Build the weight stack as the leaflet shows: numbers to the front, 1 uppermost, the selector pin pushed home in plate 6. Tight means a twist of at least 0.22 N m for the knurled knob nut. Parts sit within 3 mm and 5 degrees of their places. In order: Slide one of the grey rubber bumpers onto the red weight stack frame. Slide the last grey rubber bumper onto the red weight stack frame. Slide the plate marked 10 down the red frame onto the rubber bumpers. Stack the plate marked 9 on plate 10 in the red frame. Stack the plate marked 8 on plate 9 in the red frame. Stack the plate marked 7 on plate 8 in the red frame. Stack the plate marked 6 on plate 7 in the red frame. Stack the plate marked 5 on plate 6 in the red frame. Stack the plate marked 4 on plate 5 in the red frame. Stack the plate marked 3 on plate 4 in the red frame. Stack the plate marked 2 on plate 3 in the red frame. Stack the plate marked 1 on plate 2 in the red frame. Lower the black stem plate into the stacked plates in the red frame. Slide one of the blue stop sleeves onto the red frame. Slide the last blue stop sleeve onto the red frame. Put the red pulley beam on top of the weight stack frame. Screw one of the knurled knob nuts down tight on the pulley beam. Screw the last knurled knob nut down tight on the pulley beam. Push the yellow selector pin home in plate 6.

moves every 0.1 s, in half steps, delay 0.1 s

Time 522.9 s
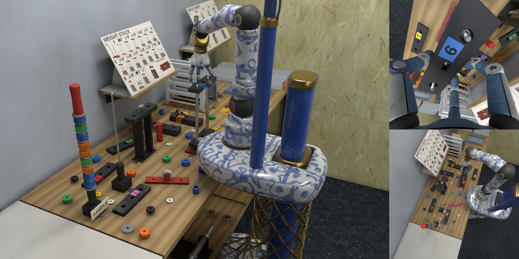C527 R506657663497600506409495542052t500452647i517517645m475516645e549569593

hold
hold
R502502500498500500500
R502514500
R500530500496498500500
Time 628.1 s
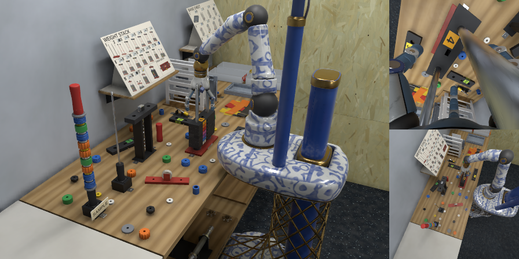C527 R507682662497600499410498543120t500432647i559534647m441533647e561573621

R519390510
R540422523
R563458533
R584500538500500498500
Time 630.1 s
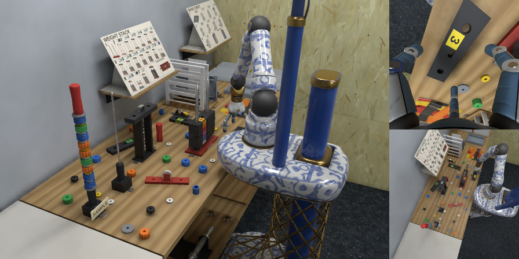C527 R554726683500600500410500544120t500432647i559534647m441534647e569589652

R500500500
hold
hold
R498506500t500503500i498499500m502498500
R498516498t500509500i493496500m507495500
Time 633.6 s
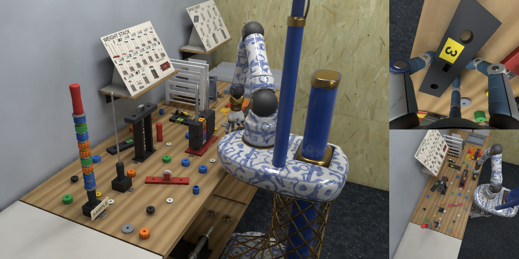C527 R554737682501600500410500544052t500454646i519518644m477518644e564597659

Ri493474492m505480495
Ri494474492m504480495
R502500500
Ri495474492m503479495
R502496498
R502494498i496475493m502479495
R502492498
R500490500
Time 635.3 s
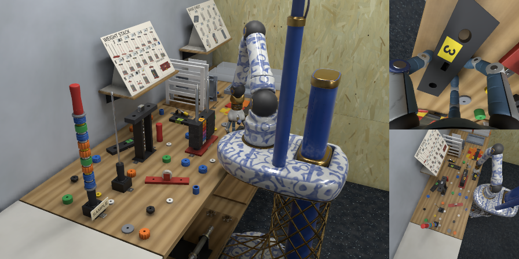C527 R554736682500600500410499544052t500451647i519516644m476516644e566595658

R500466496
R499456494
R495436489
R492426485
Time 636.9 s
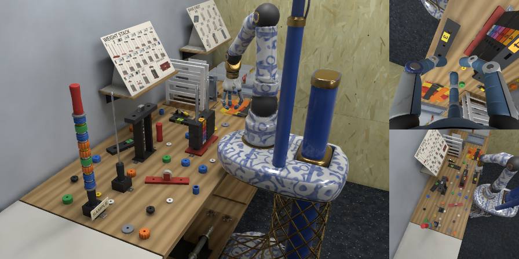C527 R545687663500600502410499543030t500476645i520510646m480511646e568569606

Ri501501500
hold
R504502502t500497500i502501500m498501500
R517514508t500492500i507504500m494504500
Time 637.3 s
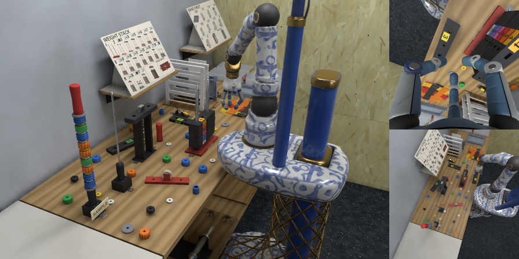C527 R545687663500600502410499543034t500476646i522513647m478512647e568569606

R532530516500498500500t500487500i511506500m489507500
R555550530t500484500i514508500m486508500
R572566540498496500500t500483500i515509500m485509500
R585576546498496500500t500482500i516509500m484509500
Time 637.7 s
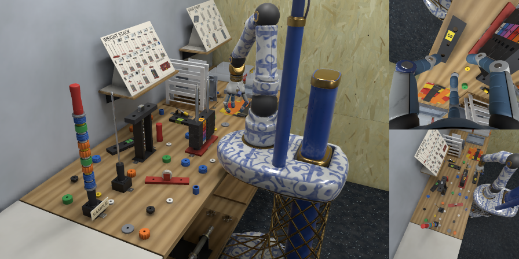C527 R551693666499600501409499542058t500463646i532518647m468518647e570570613

R589580546500496498500t500482500i516509500m484509500
R588576544500496498500t500482500i516509500m484509500
R578568539500496498500t500487500i513507500m487508500
R563554531
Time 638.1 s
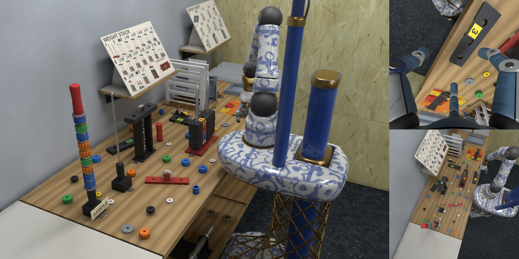C527 R569709676499600499408499540103t500440647i551530647m449529647e578577633

R542536521502498498500t500497500
R521516512
hold
R500500500
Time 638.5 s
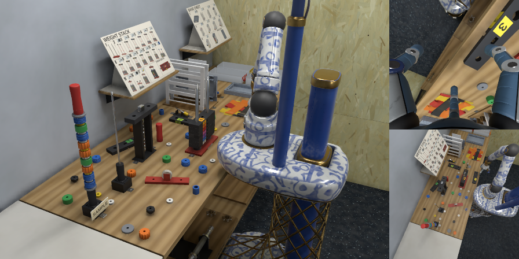C527 R579718680500600500407500538120t500432647i559534647m441534647e583583642

hold
B501501500
B507508500
B517520500
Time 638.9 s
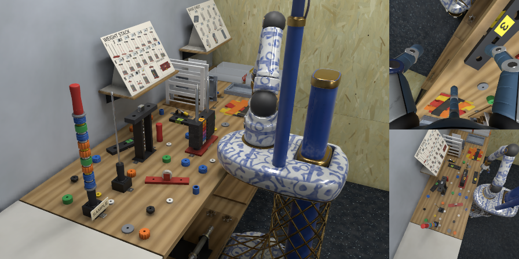C527 R579718680500600500407500538120t500432647i559534647m441534647e583583642

B527531500
B533538500
B534538500
B528532500
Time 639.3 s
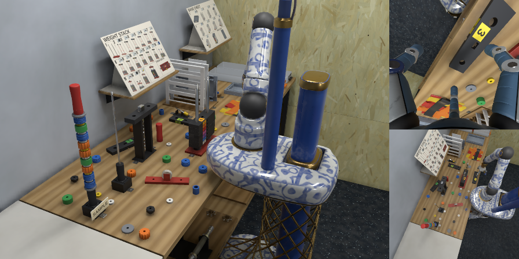C527 R565718674500600500408500538120t500432647i559534647m441534647e569583636

B519522500
hold
hold
hold
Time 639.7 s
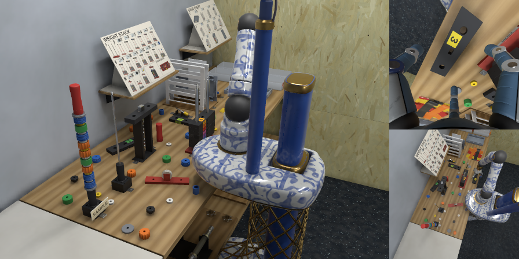C527 R552718669500600500408500538120t500432647i559534647m441534647e556583631

hold
hold
hold
R500502500
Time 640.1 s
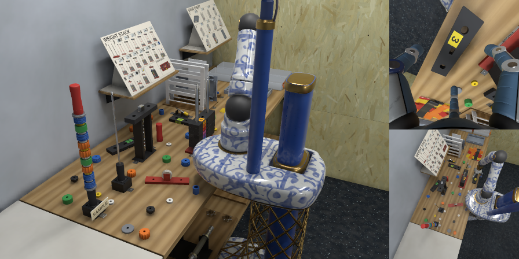C527 R553718669500600500408500538120t500432647i559534647m441534647e557583631

R498508500
R498518502
R498526502
R498532502500498500500
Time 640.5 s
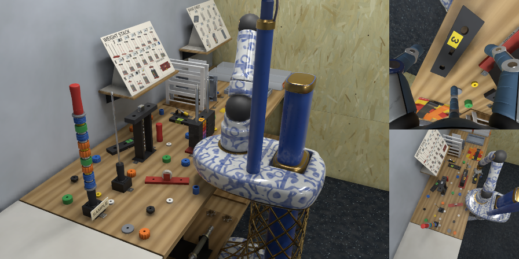C527 R553719669500600500408500538120t500432647i559534647m441534647e557584633

R498530502
R500524502
R500514500
hold
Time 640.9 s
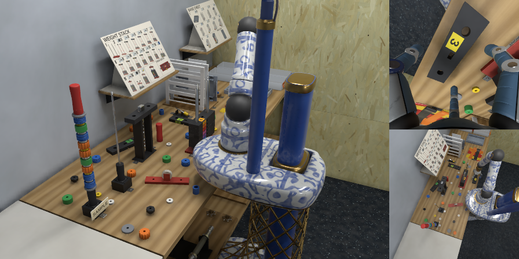C527 R553726670500600500407500537120t500432647i559534647m441534647e556588638

hold
hold
R500506500t500508500i496498500m503498500
R500514502t500514500i491495500m508495500
R500524502i491495500m509495500
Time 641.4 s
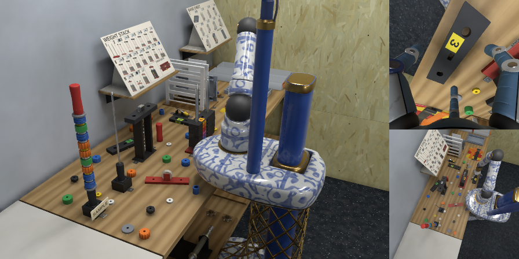C527 R552727670500600500407500537118t500434647i558533647m442534647e556588639

R498530500i491495500m509495500
R498534500i491495500m509495500
R500532500t500502500i490495500m509494500
R500524500t500505500i490494500m510494500
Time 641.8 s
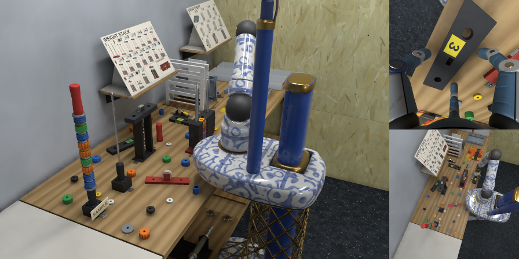C527 R552733670500600500407500537093t500446647i547527647m453527647e555593644

R500516500t500507500i490494500m510494500
R500508500t500508500i490493500m499500500
R502504498t500511500i490493500
Rt500512500i489493500
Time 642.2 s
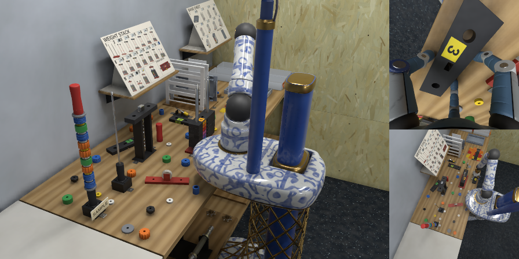C527 R552737670500600500407500537075t500453647i538523647m461523647e555595647

R504502500t500499499
R504504502t500497499i489491499
R504504502
Ri489491499
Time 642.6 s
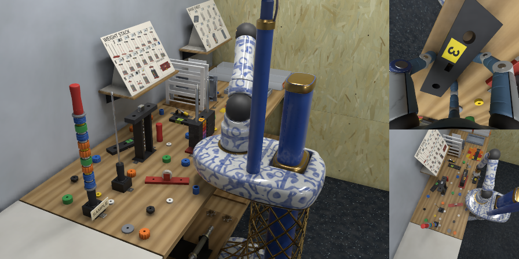C527 R552737669499600499407500537075t500455646i536524648m458524647e556595646

Ri489490499
Rt500501500i494493498m501500499
Rt500510499i488490495m513493498
Rt500520496i477484490m525486494
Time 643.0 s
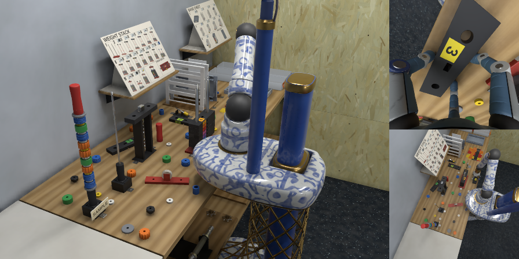C527 R552737669499600499407499537073t500453646i532521648m458524647e556595646

R504502500t500527493i471480485m530483490
Ri476480488m521484492
Rt500531491i481477489m514482493
Rt500530492i486476490m508482495
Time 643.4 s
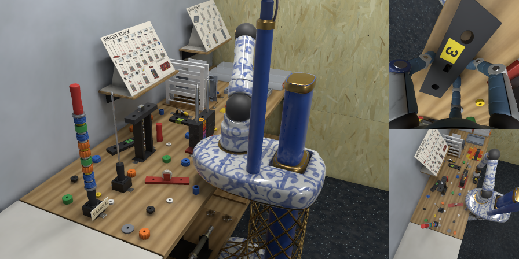C527 R553737670500600500407500537052t500456646i518520644m477521644e555596647

Rt500529492i487475490m508481495
Ri488474490m507480495
hold
Ri490474490m507481494
Ri491473491m506481495
hold
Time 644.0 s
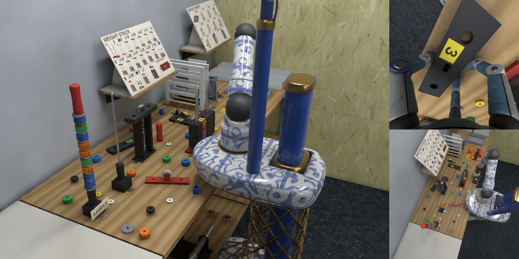C527 R553737670500600500407500537052t500454646i518519644m476519644e555596647

Ri492473491m505481495
Rt500531491i493472491m504481495
hold
Ri495472491m503481495
hold
Ri495473492m502480495
R500498500
R500494500m501479495
R500492500
hold
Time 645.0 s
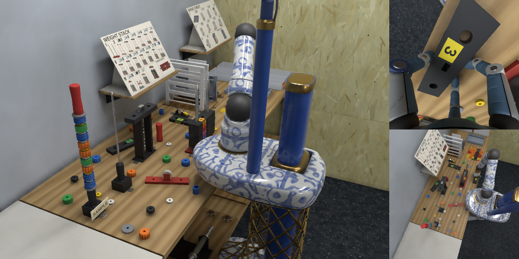C527 R553737670500600500407500537052t500453646i518518645m475517644e555595647

R500490500
R500488500
R500488500
R500488498
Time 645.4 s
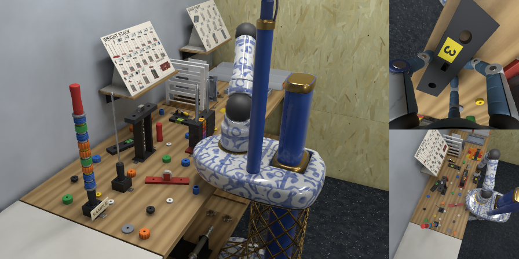C527 R553736670500600500407500537052t500452647i517517644m474515644e556595646

R500488500
R500490500
Ri497475492m502482495
hold
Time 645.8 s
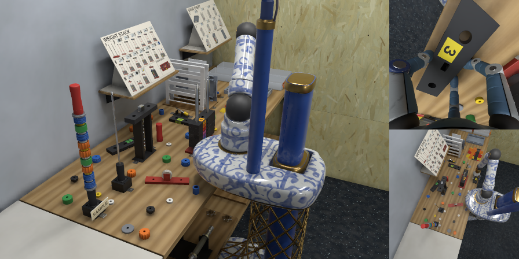C527 R553736670499600500407499537052t500452647i517517644m474515644e556594645

hold
R500488500
R500482500
R500474498
R500458498
R498450496
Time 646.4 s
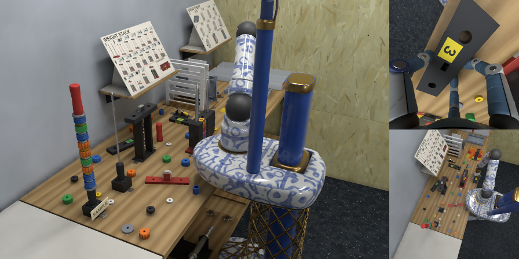C527 R553734670499600500407499537052t500452647i517517644m474515644e556593644

R496448496
R495444493
R493434491
R491428489500502498500
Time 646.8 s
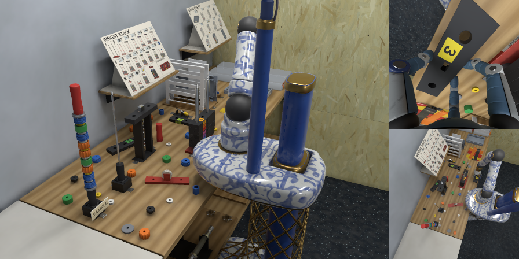C527 R552724669499600500407499537052t500452647i517517644m474515644e557586636

R489426489
R487424487
R486424484
R486424482500500500500t500534490i498475493m502483496
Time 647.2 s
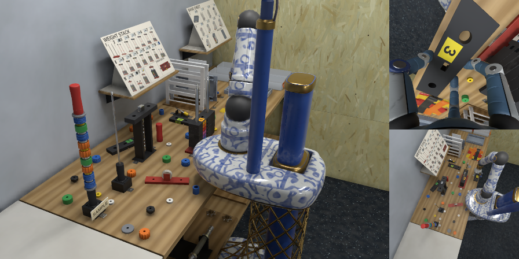C527 R550710667500600501408500538052t500452647i517517644m474515644e555578622

R484426484
R486426484
R484424484500502500500
R486424484
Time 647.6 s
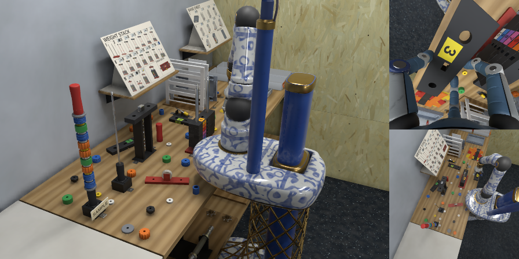C527 R547695663499600501408499538052t500452647i517517645m474516645e550572608

R486424484
R486424484
R484424484
R484424482
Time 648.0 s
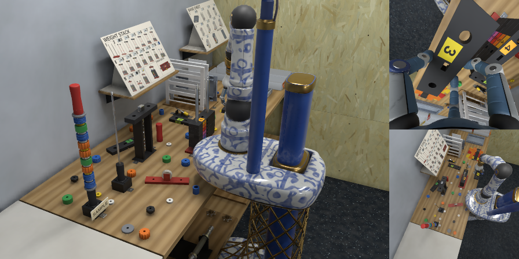C527 R543680660499600501408498539052t500452647i517517645m474516645e545569593

R486424484500502500500
R486424484
R484424484e481504458
R477426485e480504464
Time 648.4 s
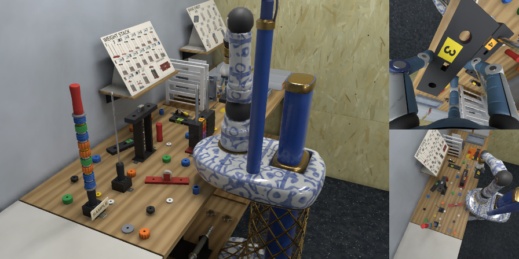C527 R540665657498600502408498540052t500452647i517517645m474516645e541569581

R469426488e485506468
R458430493e490504479
R450436498e495502489
R441448507500502500500e500500504
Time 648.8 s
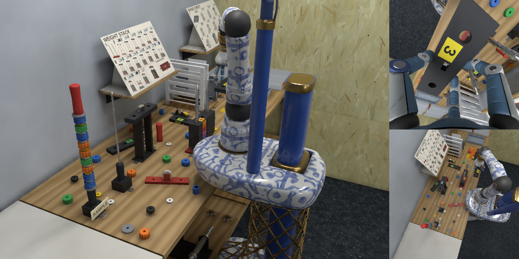C527 R534651654499600502408498540052t500452647i517517645m474516645e537570574

R434458513
R432472515
R434482517
R442492518
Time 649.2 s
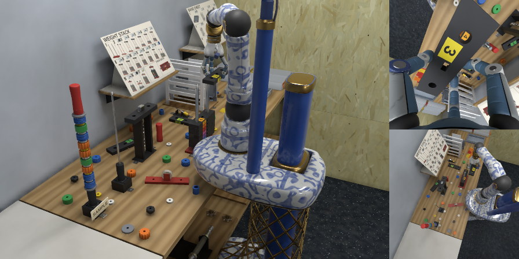C527 R520643657499600502409498541052t500452647i517517645m474515645e538569576

R450498517
R460504514
R472508513
R487506509
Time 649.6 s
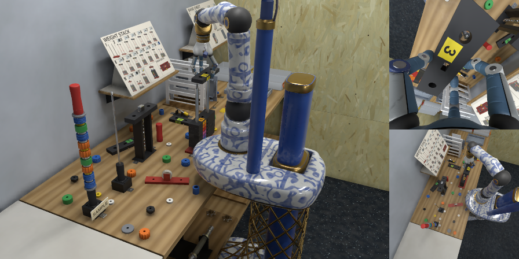C527 R510644660499600501409498541052t500452647i517517645m474516645e540569584

R496502502
hold
hold
R500492500
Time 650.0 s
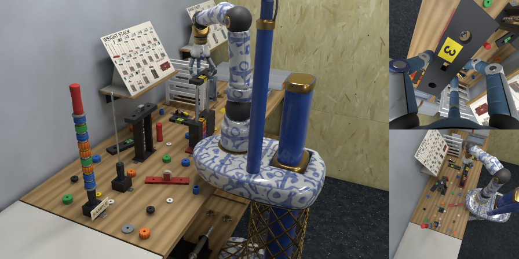C527 R507647661498600501409498541052t500452647i517517645m474516645e540569586

hold
hold
R500496500
R500500502
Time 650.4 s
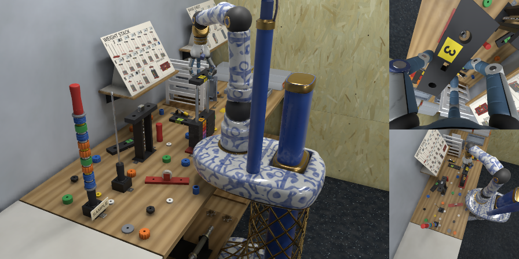C527 R507647661498600501409498541052t500452647i517517645m474516645e540569586

R498508504500500498500
R498516504
R500522502
R500522500
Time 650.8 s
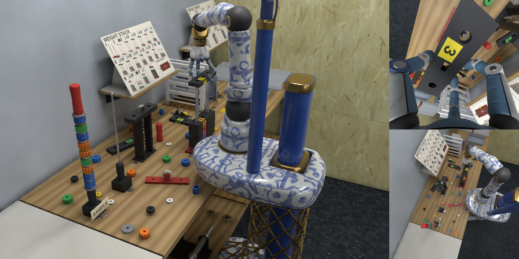C527 R506649662498600502409498541052t500452647i517517645m474516645e540569588

R500518500
R500512498
R502508498
R500502500
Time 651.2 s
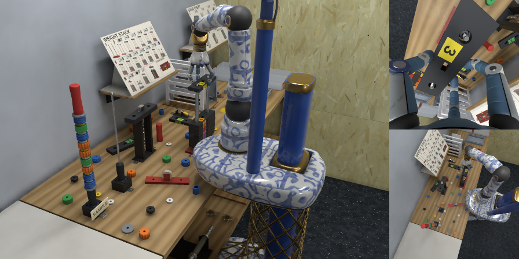C527 R506655662499600502409498541052t500452647i517517645m474515645e541569590

R500496500
hold
hold
hold
R502500498
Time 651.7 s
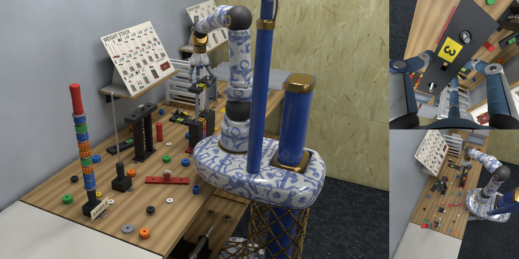C527 R506657662498600502409498541052t500452647i517517645m474515645e541569591

R502510500
R500522500498500500500
R500532500
R502544500496500500500
